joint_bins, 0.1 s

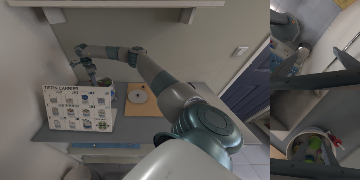R joints 93 29 -90 69 -88 92 -40, 743 -230 1021, 0 0 -100, 98 -18 0, 45. L joints 62 128 -40 129 120 -99 12, 199 555 1193, 0 0 -100, 0 100 0, 128. Torso joints 732. Base. Head -45 41. Camera 114 -57 1465, 53 -53 -66, -70 -71 0

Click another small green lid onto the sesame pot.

127 128 128 129 128 127 128 71 128 128 128 128 128 128 128 255 128 128 128 128 128 128
